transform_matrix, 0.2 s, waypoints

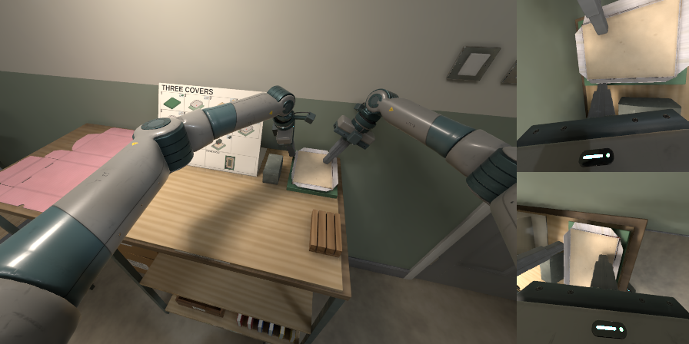R 783 -216 54, 7 42 -90, -16 -89 -43, 0. L 810 -85 61, 30 -25 -92, -94 10 -34, 0. Base. Camera 141 4 539, 75 5 -66, 6 -100 0
right matrix: 0.985 -0.157 0.073 0.783 -0.173 -0.890 0.421 -0.216 -0.001 -0.427 -0.904 0.054; gripper: 0.000
left matrix: -0.174 -0.937 0.303 0.810 -0.962 0.096 -0.254 -0.085 0.209 -0.336 -0.918 0.061; gripper: 0.000
base: 0.000 0.000 0.000

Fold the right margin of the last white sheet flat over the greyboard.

right matrix: 0.983 -0.166 0.077 0.782 -0.183 -0.890 0.417 -0.217 -0.001 -0.424 -0.906 0.052
left matrix: -0.174 -0.937 0.303 0.803 -0.962 0.096 -0.254 -0.121 0.209 -0.336 -0.918 0.057
